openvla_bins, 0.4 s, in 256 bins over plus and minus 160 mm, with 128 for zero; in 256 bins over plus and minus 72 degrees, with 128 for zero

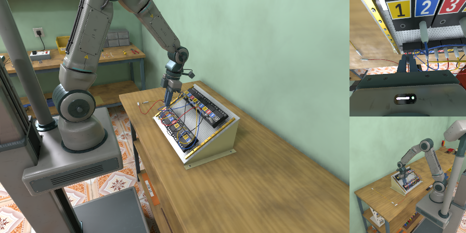R -36 -65 925, -22 86 45, 42 50 -76, 7. Base. Camera 564, 1 -84 -55

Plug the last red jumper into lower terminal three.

134 135 137 128 128 128 0 128 128 128
